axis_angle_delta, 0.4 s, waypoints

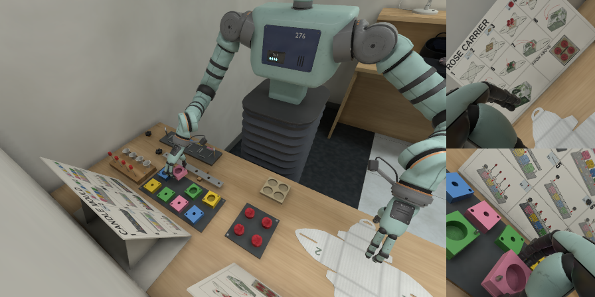R 479 -228 862, 0 0 -100, 99 -12 0, 45, tips 13 11 104, 18 68 105, 3 68 105. L 450 401 982, 0 0 -100, -100 0 0, 81, tips 13 10 103, 18 -89 104, 3 -89 105. Base. Camera 813 236 1467, -60 -43 -67, -56 83 -3

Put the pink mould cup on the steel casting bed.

right position: -9.4 -0.2 -0.4; rotation: 0.01 0.05 1.00 3.9; gripper: 3.1; thumb: 0.0 1.2 -0.1; index: 0.0 -0.7 -0.1; middle: 0.0 -0.5 -0.1
left position: -0.1 0.0 0.0
